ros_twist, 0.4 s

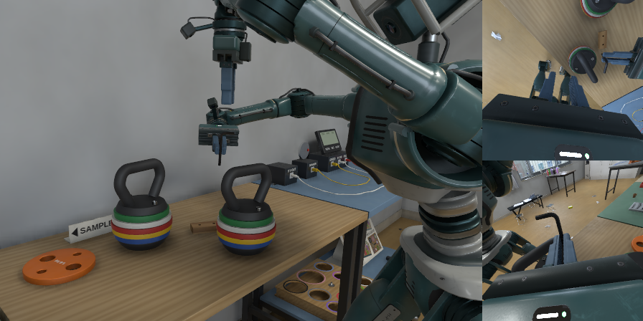R 458 -134 260, -23 94 -26, 97 24 2, 6. L 420 3 393, 0 -2 -100, 0 -100 2, 28. Base. Camera 304 751 412, 11 -97 -20, -99 -12 3

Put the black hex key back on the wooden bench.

right_twist: {linear: {x: -0.037, y: -0.217, z: -0.165}, angular: {x: -0.90, y: -0.44, z: 0.97}}
right_gripper: {position: 0.000}
left_twist: {linear: {x: -0.004, y: 0.005, z: -0.003}, angular: {x: 0.00, y: 0.00, z: 0.00}}
left_gripper: {position: 0.028}
cmd_vel: {linear: {x: 0.000, y: 0.000}, angular: {z: 0.000}}
